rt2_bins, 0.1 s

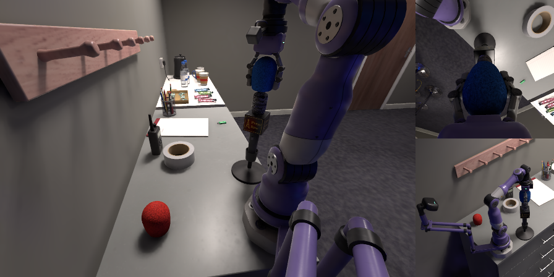R 101 -175 313, 0 0 -100, 99 -17 0, 59. Camera 37 318 430, 36 -78 -52, -91 -42 0

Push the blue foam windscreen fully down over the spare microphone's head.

0 128 128 124 128 128 128 73
